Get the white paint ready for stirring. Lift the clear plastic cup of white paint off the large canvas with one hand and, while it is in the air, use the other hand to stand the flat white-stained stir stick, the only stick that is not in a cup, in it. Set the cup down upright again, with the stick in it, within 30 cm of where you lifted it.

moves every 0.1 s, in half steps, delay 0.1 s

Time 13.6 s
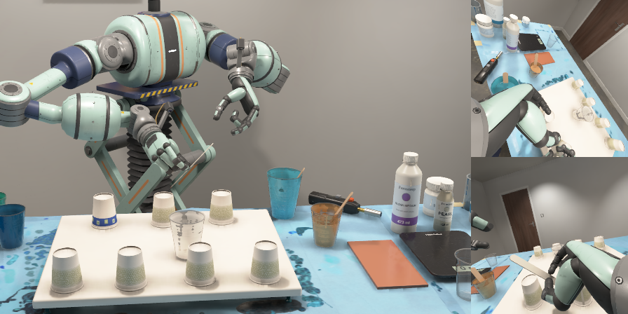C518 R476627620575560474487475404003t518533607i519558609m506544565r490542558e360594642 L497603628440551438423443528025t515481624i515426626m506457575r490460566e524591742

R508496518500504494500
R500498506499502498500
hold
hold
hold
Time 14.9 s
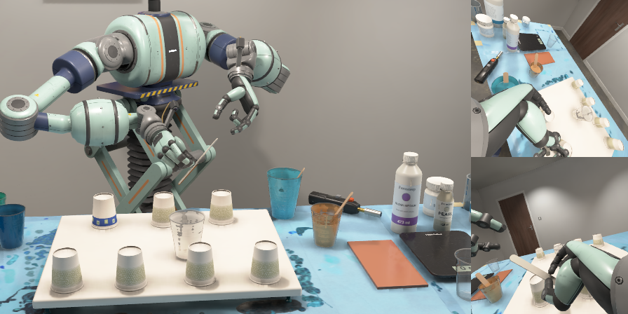C518 R478626623578556471483475405003t518533607i519557608m506544565r490543557e364604642 L497603629440550438423443528025t515481624i515426626m506457575r490460566e524591742

L490518506496498501500t500495500i500505500e505506505
L485532509493496504500i500506500e509516513
L482542508492496506500t500495500i500506500e509516513
L480544505495496505500t500496500i500506500e506510508
L477534502t500496500i500506500e501500502
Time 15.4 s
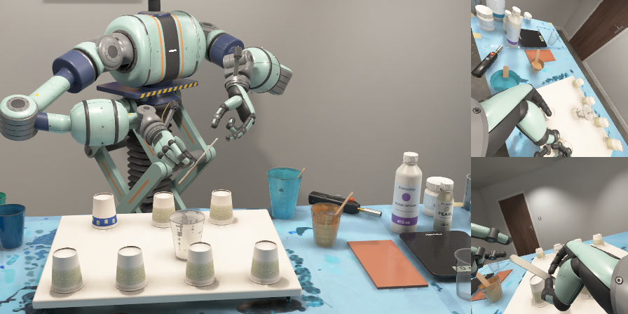C518 R478626623578556471483475405003t518533607i519557608m506544565r490543557e364604642 L494609629441546434423443529017t515476624i515432626m506457574r490460566e527594745

L478526499498498501500t500496500i500506500e497494495
L480520499t500495500i501507500e495496495
L485514501t500495500i501507500e495496495
Lt500495500i501507500e497492495
Lt499495500i500507500
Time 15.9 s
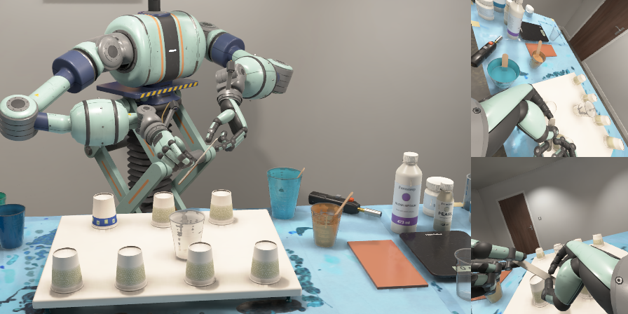C518 R478626623578556471483475405003t518533607i519557608m506544565r490543557e364604642 L490616629441544432424442529005t515469624i516442626m506457574r490460566e527592745

Rt501504498i501495498 Lt499495500i500506499
L497500503t500495500
Lt500495500
Lt500499500
Lt500495498i501505498m500500499r500500499
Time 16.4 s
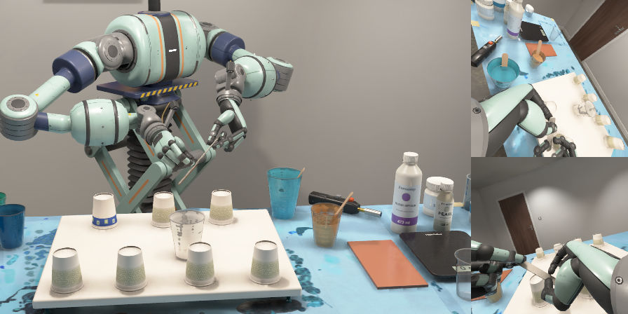C518 R478626623578556471483475405003t518533607i519557608m506544565r490543557e364604643 L490616629441544432424442529000t515463625i517448626m506457574r490460566e528591745

Lt501492497i502510497m500500497r500500497
hold
Rt500503498i500496498 Lt501492497m500500497r500500497
Rt500501499i500499499 Lm500500497r500500497
R498496501t500499500i500501500 L498496501t501491497m500500497e499488496
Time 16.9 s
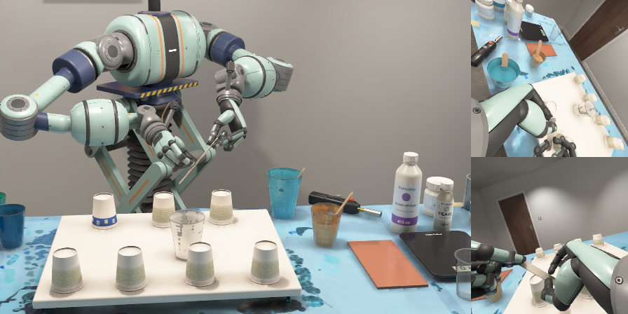C518 R478626623578556471483475405003t518533607i519557608m506544565r490543557e364604642 L490616629441544432424442529000t515463624i518451625m506457571r490460563e528591745

R496496501 L500496502m500500497r500500497e501478494
R494498500t500498500i500501500 L503494503e503480497
R489500501t500497500i499505500m500499504r500499503 L512492501m500500497r500499497e504476499
R484500500t500494500i499508500m500500506r500498506 L523486499500502498500e506472501
R476498488502502499500t499492500i499510500m500500506r500498507 L533476498499504496500m500500497r500499498e506474501
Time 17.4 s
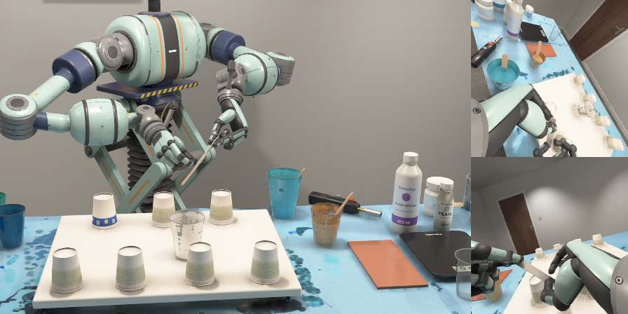C518 R478626623578556471483475405005t518531607i519558608m506544565r490543557e363603642 L490616629441544432424442529000t515463624i518451625m506456567r490460559e529586745

R472500470504502499500t498490500i498511500m500500505r500499505 L536466495498506491500
R468498445509504498500t497490501i498511499r500499503 L532448487494508482500e497466495
R466494420511506497500t498494499m500500502r500500502 L527436484492512475500m500499499r500499499
R465492401511506497500t500498499r500500501 L519424482491516471500e487440486
R465490392513506497500i500501500m500500501 L515420481490518467500e483442485
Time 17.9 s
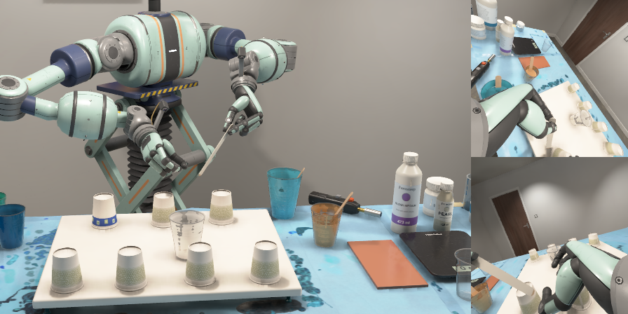C518 R472625613578556473480480404027t515517608i516575607m506544573r490540565e357589642 L500605625442549435420453536000t515463624i518451625m506456564r490458557e531575746

R465490390513508497500 L515414479488518466500e481454487
R469492391513508497500 L515418481490518467500
R475502395511506497500 L515418481488518466500
R481508401509506496500 L513422481487516468500
R490518415509504498500 L512432484490514473500
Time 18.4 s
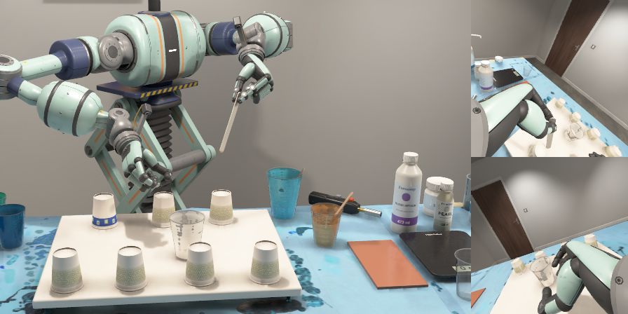C518 R465624584578557475475493403028t516517607i516576607m506544574r490540566e355578642 L506584620448559439417482553000t515463624i518451625m506455563r490458556e527561744

R497522427507504498500 L509444490493512478500
R501518447 L505464495496508484500
R500512467502502499500 L500480498496504493500
R498506485
hold
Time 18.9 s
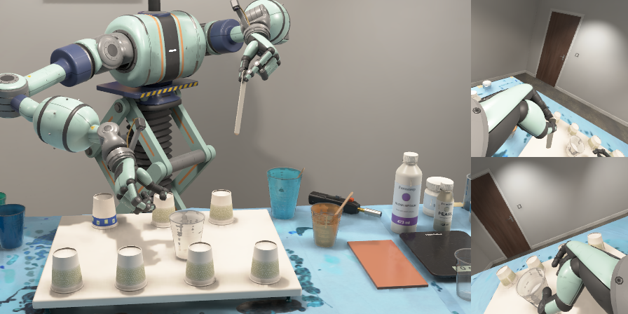C518 R465629566579557477473499404028t516517607i516576607m506544574r490540566e359590640 L509572616453564440421500562000t515463624i518451625m506455563r490458556e524556742

Lt502490497i500506497m500499499r500499500
hold
L497498505500500498500
hold
hold
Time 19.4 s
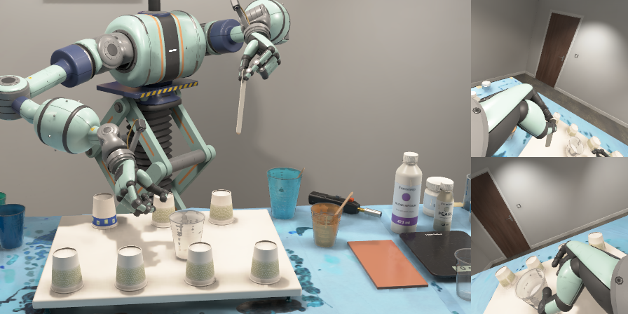C518 R465629565579557477473499404028t516517607i516576607m506544574r490540566e360590640 L509572616453564440421500562000t515463624i517452625m506455562r490457556e524556742

hold
hold
hold
R493498502
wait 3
Rt500500501i500501502m500500501
Rt501496508i500507510m499501511r500499505
Rt503487515i501518516m498509532r499501525
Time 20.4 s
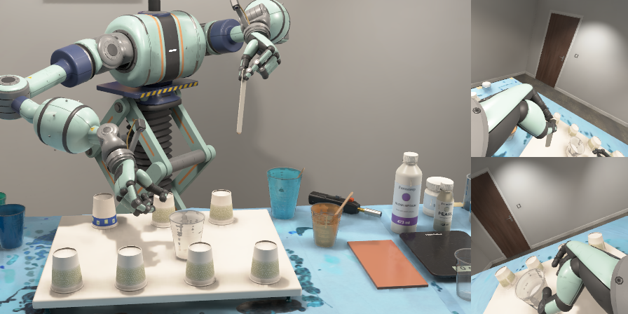C518 R465629565579557477473499404028t516517607i516576607m506544574r490540566e360590640 L509572616453564440421500562000t515463624i517452625m506455562r490457556e524556742

Rt498477515i503523514m498538546r498527550
Rt499476508i505517507m498559537r498554549
Rt498486502m500544518r499563527 Lt504490497i501504499
Rt499493499i502504499m500525501r500536505
Rm500511499r500517498
